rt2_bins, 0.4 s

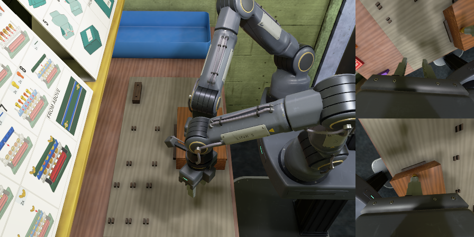R 392 113 120, 0 0 -100, 97 -25 0, 0. L 412 293 179, 0 0 -100, -60 -80 0, 41. Base. Camera 453 840 1050, 2 -68 -73, -100 -2 0

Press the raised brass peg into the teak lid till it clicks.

0 123 113 168 128 128 128 162 128 128 128 128 128 128 160 128 128 128
